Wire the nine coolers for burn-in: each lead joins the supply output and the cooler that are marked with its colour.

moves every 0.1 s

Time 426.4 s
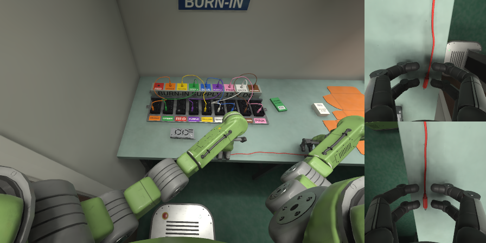C555 R658678320500600500507500600020t519482630i518518630m482518631r482482630e595623275 L548677325500600500498500400021t519519631i518482631m482481631r482519631e488617276

L493502496500502499500
R499500499 L493503496
R499503499 L495505497500501500500
R499507499 L497508499
R500508499 L499509500
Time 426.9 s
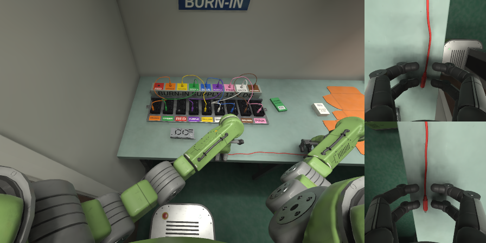C555 R658680320500600500506500600020t519482630i518518630m482518631r482482630e595623275 L545680324500600500496500400022t519519631i518481631m482481631r482519631e486619274

R500507499501500500500 L500507499
hold
hold
hold
Rt500502501i500498501m500498501r500502501 L499501499t500497500i500503500m500503500r500497500
Rt500504501i500495501m500495501r500504501 Lt500495500i500505500m500505500r500495500
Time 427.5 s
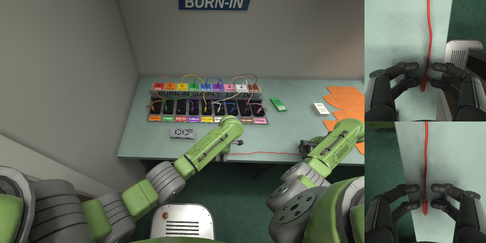C555 R658681320500600501506499600019t519483630i518518630m482518630r482482630e595623275 L545681324500600500496500400021t519519630i518481630m482481630r482519630e486619275

Ri500495500m500495500 Lt500495500
Rt500504500i500495500m500495500r500505500 Lt500496500i500505500m500505500r500495500
Rt500503500i500495500m500495500r500505500 Lt500497500i500505500m500505500r500495500
Rt500503500i500495500m500495500r500505500 Li500505500
Rt500503500i500495500m500499500r500500501 Lt500497500i500505500m500505500r500496500
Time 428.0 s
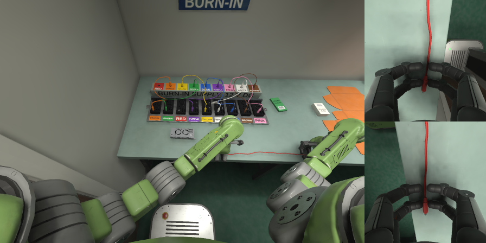C555 R658681320500600501506499600006t519488631i518510631m482512631r482488631e595623275 L545681324500600500496500400008t519512630i518489630m482488630r482512630e486619275

Rt500504500i500495500m500501500r500499500 Lt500497500i500505500m500499500r500501500
Rt500504500i500495500 Lt500496500i500505500
Rt500504500i500495500 Lt500496500i500505500r500501500
Rt500504500i500495500 Lt500496500i500505500
Rt500504500i500497500 Lt500496500i500505500
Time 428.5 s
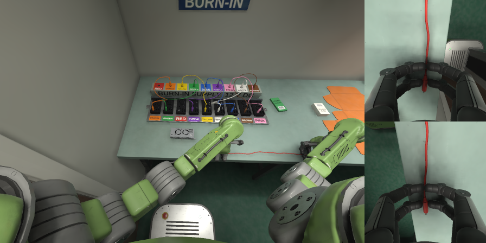C555 R658681321500600501506499600000t519492631i518506631m482512631r482487631e595623275 L546681324500600500496500400000t519509631i518494631m482487630r482513630e486619275

Rt500504497i500493496m500493497r500507497 Lt500500499i500501499
Rt500511491i500482487m500482489r500518489 L498502499t500493495i500512492m500512494r500488494
Rt500517485i500473477m500474480r500526481 Lt500486489i500522483m500522486r500478486
Rt500519485i500472475m500473479r500526480 Lt500481485i500528476m500527479r500473479
R498500499i500472476m500474480 L499500499m500525481r500475480
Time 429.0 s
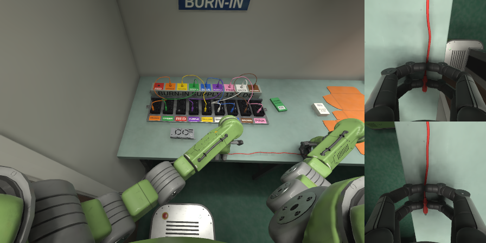C555 R658681320500600501506499600000t519493630i518506630m482509629r482489629e595623275 L545682324500600500496500400000t519507630i518496630m482490629r482510629e486619274

R497496499 L500495499i500526478r500475481
R497491499 L500490499t499484488m500525481
R497484499 L501485499
R496482499 L501483498t499483487
R497487499 L501487498t500482486i500527477m500526481r500474481
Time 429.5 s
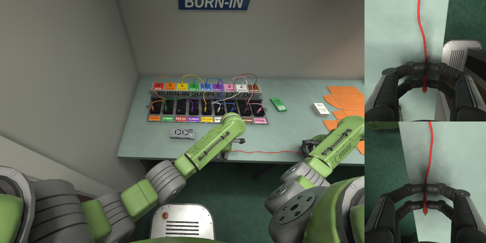C555 R657676320500600501507499600000t519493630i518506630m482509629r482489629e594623275 L546676324500600500496500400000t519507630i518496630m482490629r482510629e486617274

R498493499 L500494499i500527476
hold
hold
hold
hold
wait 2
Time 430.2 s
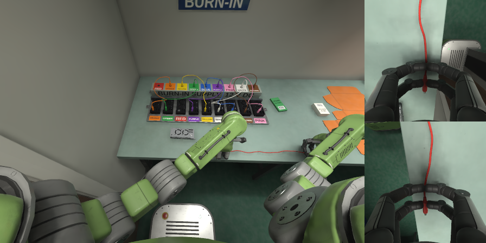C555 R657675320500600501506499600000t519493630i518506630m482509629r482489629e594623275 L546675324500600500496500400000t519507630i518496630m482490629r482510629e486616275

hold
hold
R496487500 L500488500
R492474502501501501500 L499475501501498498500
R484461509503506505500 L491462509503494495500
R475454517505510509500 L482455517504490492500
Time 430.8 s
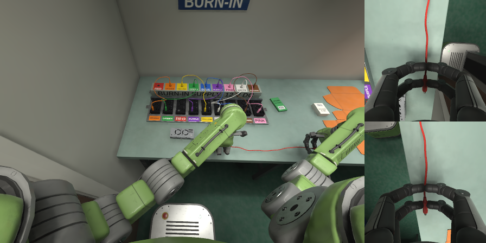C555 R652663323495600504512497599000t519493630i518506630m482509629r482489629e594620276 L544663327505600503502503400000t519507630i518496630m482490629r482510629e484614274

R470452523506513511500e502483505 L476453523505487489500e480497501
R468454527507514513500 L471455527506485487500
R468455529508515514500 L469456528507484487500
R467455528508516514500 L470457528507484487500
R467455526508516514500 L470457527507484487500
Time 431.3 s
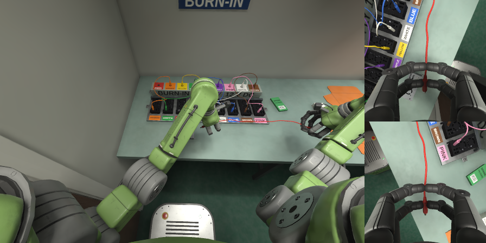C555 R635637339477595522541489591000t519493630i518506630m482509629r482489629e593605279 L530637343527594520532510406000t519507630i518496630m482490629r482510629e472611274

R467455527509515515500 L469456527507484487500
R467456527509515515500 L468457527507484487500
R467456527508515514500 L468457527507484487500
R468456527508515514500 L469457526507484486500
R468456526509515514500 L469457526507484486500
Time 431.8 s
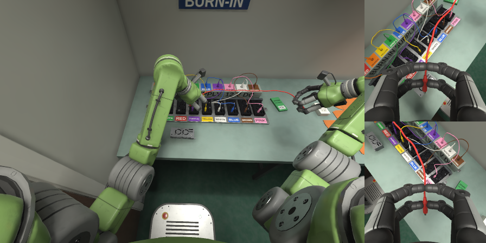C555 R617613355463582544567491574000t519493630i518506630m482509629r482489629e589594279 L513614358540582541562509422000t519507630i518496630m482490629r482510629e464608275

R468456525509516514500 L468458526507484487500
R468456525508515513500 L468457525508484487500
R469457525508515513500e484485497 L468458525508483487500e492500513
R471460524508514512500e485491497 L470461524507484488500e493498513
R481475514506509508500e493501500 L481475514504491492500e495496506
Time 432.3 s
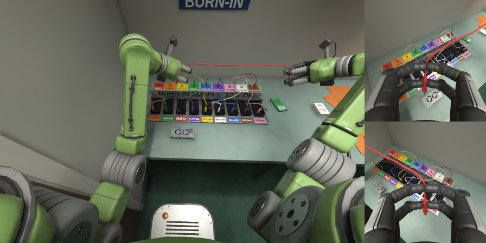C555 R601591369461565565586499552000t519493630i518506630m482509629r482489629e582589278 L498592373543565562582500443000t519507630i518496630m482490629r482510629e459606280

R493491504e499504501 L493492504502497497500e498499501
Re501502500 Le500501500
hold
L500499498
hold
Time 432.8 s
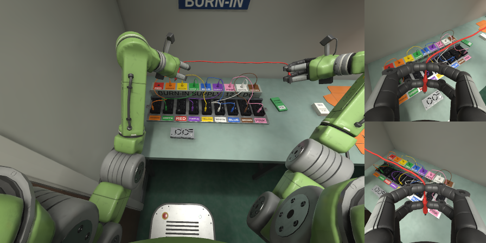C555 R601590370461564566586500551000t519493630i518506630m482509629r482489629e581590278 L497591373543564564583500444000t519507630i518496630m482490629r482510629e458605280

B501499500
B505492500
B511482500
B518470500
B525461500
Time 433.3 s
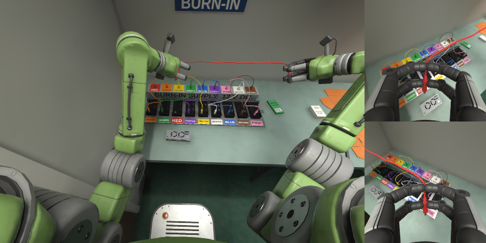C555 R602589370461564567586499551000t519493630i518506630m482509629r482489629e582590279 L498590374543564564583499444000t519507630i518496630m482490629r482510629e458605281

B529453500
B532449500
B532448501
B531450501
B528454500
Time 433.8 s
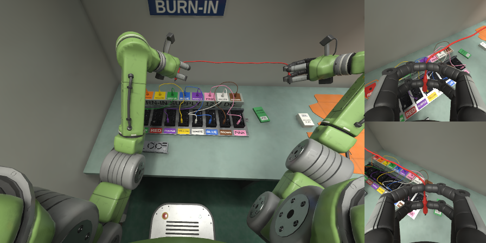C555 R601591369461564566586500551000t519493630i518506630m482509629r482489629e578590276 L497591373543564563583500444000t519507630i518496630m482490629r482510629e455605278

B524461500
B519470500
B512481500
B505491500
hold
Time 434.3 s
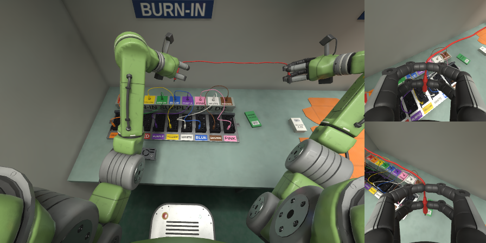C555 R600591369461564566586500551000t519493630i518506630m482509629r482489629e579590277 L496591373543564563583500444000t519507630i518496630m482490629r482510629e456605279

hold
hold
hold
hold
hold
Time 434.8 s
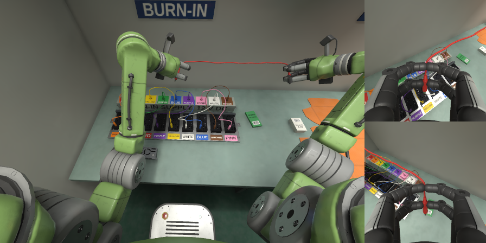C555 R601591370461564566586500551000t519493630i518506630m482509629r482489629e581590278 L497591374543564563583500444000t519507630i518496630m482490629r482510629e458605280

hold
hold
hold
hold
hold
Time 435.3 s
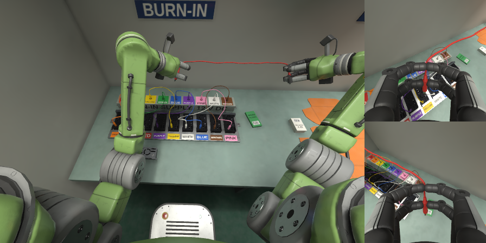C555 R601590370461564566586500551000t519493630i518506630m482509629r482489629e582590279 L497591373543564564583500444000t519507630i518496630m482490629r482510629e458605281

R489503498498499498500e495505501 L490502499501500499500e500499501
R475506495496497496500 L478504498503499498500
R458508491494495494500 L463508497505498497500
R446510488492494492500 L451509496506498496500
R441514487491494491500 L447511496506498496500
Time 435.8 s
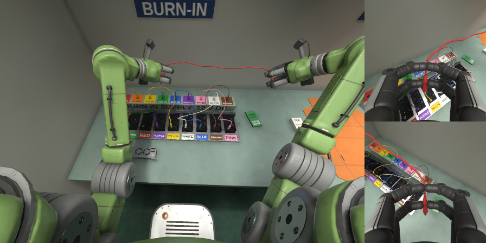C555 R585594366463573558583497556000t519493630i518506630m482509629r482489629e572592277 L483593373544558568584500446000t519507630i518496630m482490629r482510629e451610274

R442515487491494491500 L448512497506498497500
R446519486490493491500 L451513497507498497500
R449523483489492491500 L452516497507498496500
R452527478489493491500 L456523494508497495500
R455530474490493492500 L462530490509497495500
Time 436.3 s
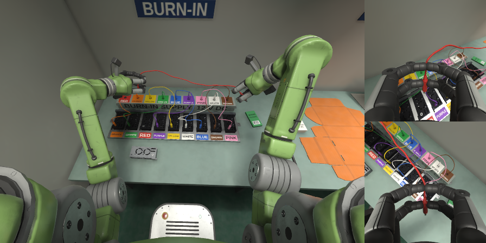C555 R554608356473588538574494567000t519493631i518506630m482509629r482489629e558599274 L454603371545543578586500450000t519507630i518496630m482490629r482510629e445619263

R460533469490493492500 L472537486510497495500
R465536467490493491500 L481543484511497494500
R468539467490493491500 L489547483511497494500
R469540466490493492500 L495549483511497495500
R470539466490493492500 L497549483511498495500
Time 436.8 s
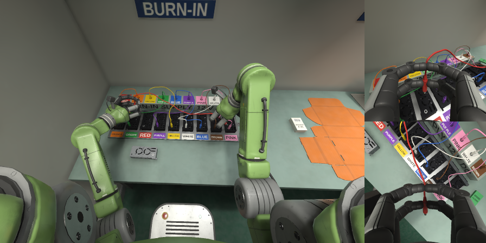C555 R536628338485597519564495577000t519493631i518506630m482509629r482489629e549609263 L447628363545522587589500454000t519507630i518496630m482490629r482510629e451632244

R471538465490493491500 L497549483511497495500
R470538465490494491500 L498549487512494494500
R471537466491494492500 L500549491512492495500
R477530473493495494500 L501538499508492497500
R484521481494496496500 L503525507504493499500
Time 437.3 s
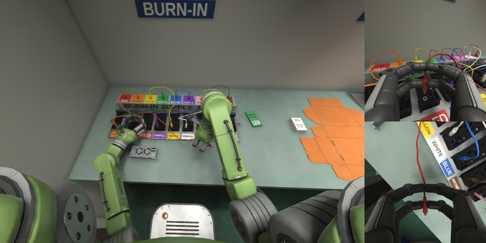C555 R522647321499600503555498584000t519493631i518506630m482509629r482489629e546614253 L446651360535502594594499465000t519507630i518496630m482490629r482510629e457639232

R491513489496498498500 L503514508501495500500
R495507494498499499500 L502507504500497500500
R498503496 L502503501
hold
hold
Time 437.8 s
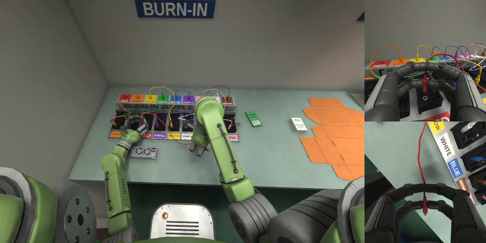C555 R520650319500600500553500585000t519493631i518506630m482509629r482489629e545615252 L446654362531502595595499469000t519507630i518496630m482490629r482510629e456640232

hold
hold
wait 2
R502500499 L501499500
L502499500
hold
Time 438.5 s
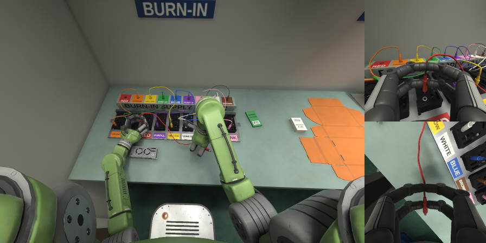C555 R520650319500600500553500585000t519493631i518505630m482509629r482489629e546615252 L447654362531502595595499469000t519507630i518496630m482490629r482510629e456640232

hold
Rr500527480
Ri500472477
L500503499
L501508500
L501509500499499499500
L500507500
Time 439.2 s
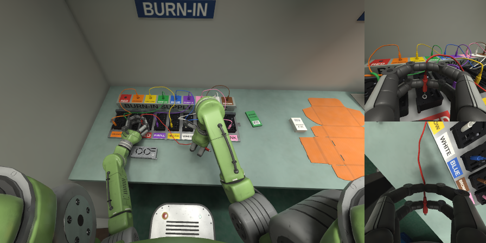C555 R520650319500600500553500585000t519493631i518505630m482509629r482490629e546615252 L447657362531502595595499469000t519507630i518496630m482490629r482510629e455641232

L500507499500500500500
L500505499
L500505499
L500506499
R500500500 L500507499
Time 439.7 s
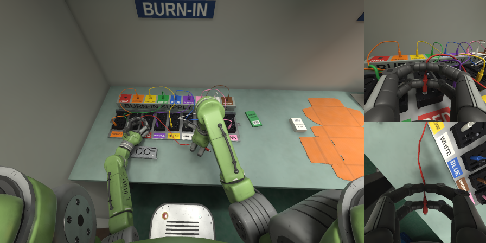C555 R520650319500600500553500585000t519493631i518505630m482509629r482490629e545615252 L447660362531502595595499469000t519507630i518496630m482490629r482510629e455641233

L500507499
hold
L500505499
hold
hold
hold
